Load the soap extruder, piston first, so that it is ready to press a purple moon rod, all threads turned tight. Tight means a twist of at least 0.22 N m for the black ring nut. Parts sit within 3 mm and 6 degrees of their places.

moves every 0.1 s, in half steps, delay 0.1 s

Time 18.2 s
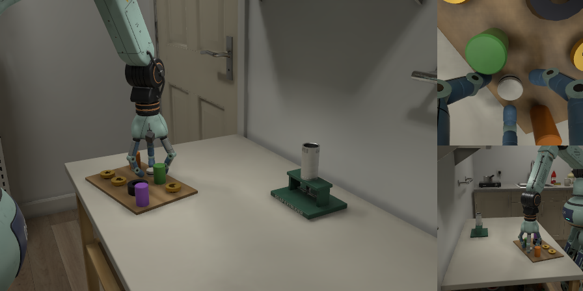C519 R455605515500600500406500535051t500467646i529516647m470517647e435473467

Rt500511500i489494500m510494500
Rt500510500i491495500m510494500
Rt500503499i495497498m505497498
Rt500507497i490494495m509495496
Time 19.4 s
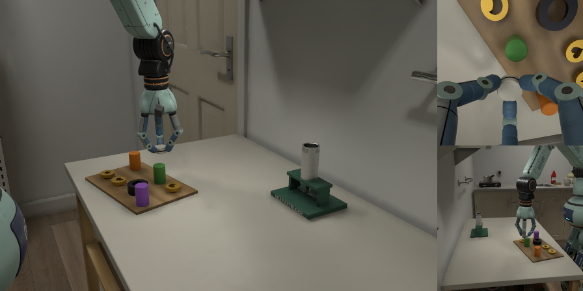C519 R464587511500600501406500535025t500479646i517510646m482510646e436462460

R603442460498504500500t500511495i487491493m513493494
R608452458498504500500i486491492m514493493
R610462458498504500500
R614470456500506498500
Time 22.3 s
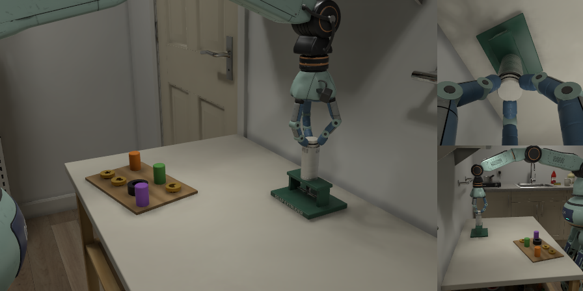C519 R549574477502600500410502544025t500479646i518510646m482510646e475488435

R500502500
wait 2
R500502500500502500500t500506498i493495497m507496497
R500502500500504500500t500501500i499500500m501500500
Rt500498500i502501500m498501500
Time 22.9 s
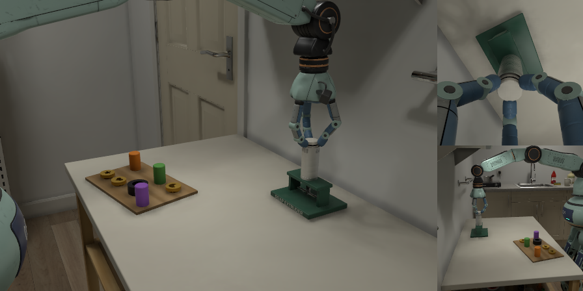C519 R549574477502600500411502545026t500479646i518510646m482510646e475488435

R498500500500498500500t500496500i504502500m497502500
R490488500500496498500t500494500i505503500m495503500
R476480499t500494500i505503500m495503500
R452482498t500497500
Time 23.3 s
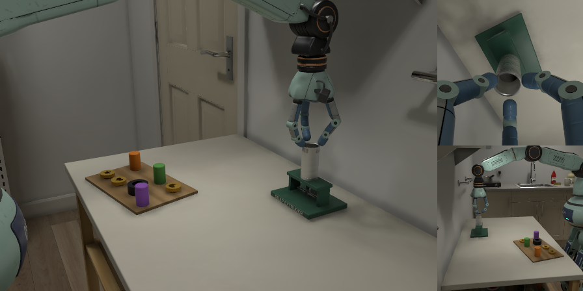C519 R548573477503600500410503544035t500474646i522512646m478512646e474486435

R426492497
R402502497500502502500
R388508494500504502500
R382516494500504502500
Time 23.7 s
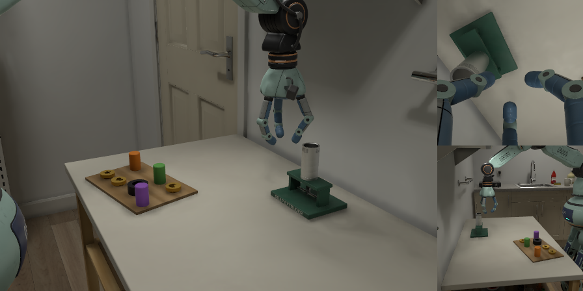C519 R530572476503600500411503545041t500471646i525514646m475514646e467468435

R380522492500506504500t500499500
R380526492500506504500
R382526494500504504500
R382528494500504504500
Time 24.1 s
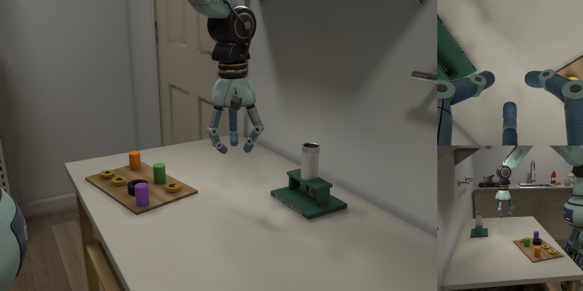C519 R504577475502600501413502549041t500471646i525514646m475514646e456454435

R382530494500504504500
R384532494498504502500
R388532494498506502500
R398532494
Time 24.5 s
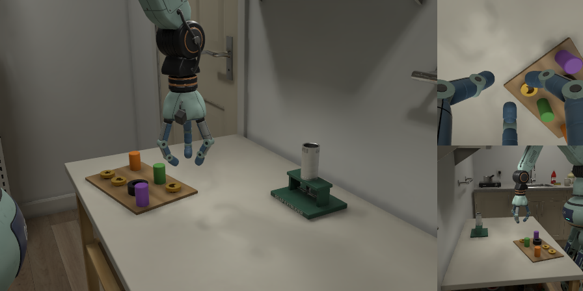C519 R478583473501600500414501551042t500471646i525514646m475514646e447448438

R410530495500502502500
R428528495
R444524496
R460520499
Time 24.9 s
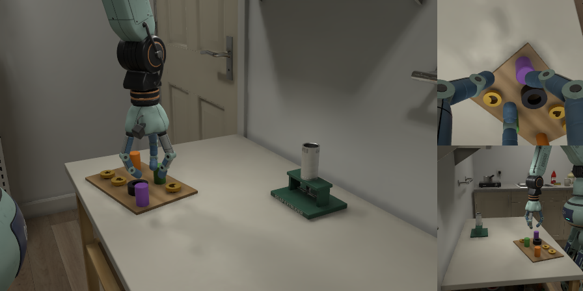C519 R460590472501600500415501553042t500471646i525514646m475514646e440447443

R476516499
R490510500
hold
R500500500
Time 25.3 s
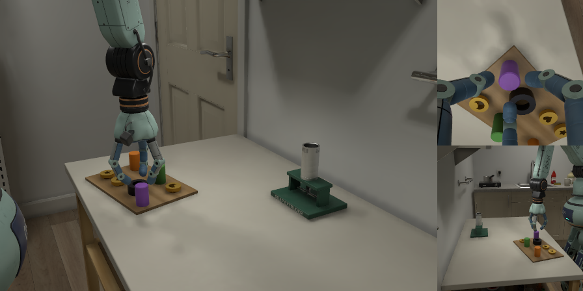C519 R455592472500600500415500553042t500471646i525514646m475514646e439449446

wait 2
R500504500
R502508500
R502510498
R502510498
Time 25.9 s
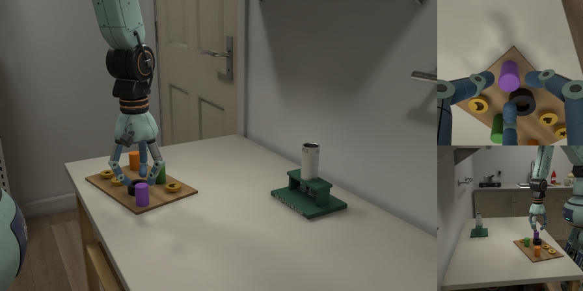C519 R455593472500600500415500553042t500471646i525514646m475514646e439449447

R500510500
R500510502
R500512500
R500510500
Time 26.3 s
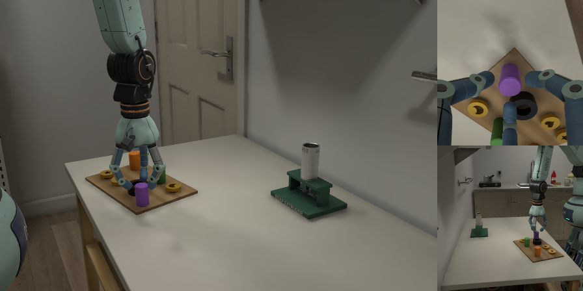C519 R456596472500600500415500553042t500471646i525514646m475514646e440451448

R500510500
R500510500
R500510500
R500510500
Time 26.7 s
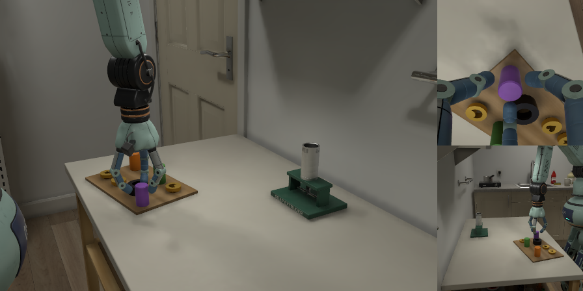C519 R456598472500600500415500553042t500471646i525514646m475514646e441453449

R500510500
R500510500
hold
hold
